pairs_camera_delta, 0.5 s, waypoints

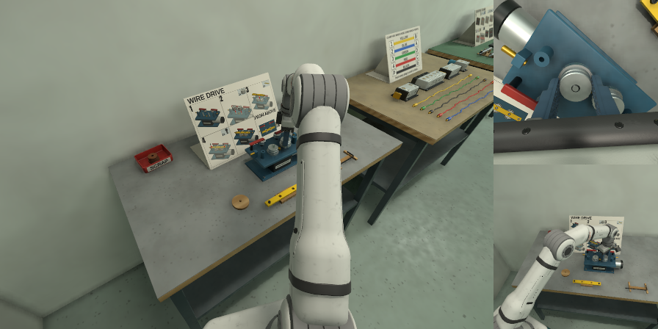R 155 -100 938, 0 72 69, -19 68 -71, 38. Base. Camera 696, 0 -73 -69

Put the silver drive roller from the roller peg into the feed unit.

position x=+0 y=+9 z=+8 grip=-37
